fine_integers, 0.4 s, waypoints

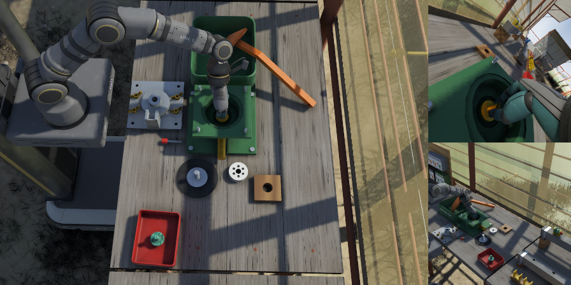R 540 0 72, 0 0 -100, 0 -100 0, 2, tips 13 29 105, 13 49 106, 6 38 53. Base. Camera 531 -585 1224, -1 39 -92, 100 2 0
54001,-12,7223,31371,64,-30,239,1285,2853,10469,1312,4944,10567,571,3761,5313,0,0,0

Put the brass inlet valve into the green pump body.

53989,4,8063,31379,64,-30,1385,1266,1917,10479,1310,5951,10580,576,3668,5471,5,-3,-1
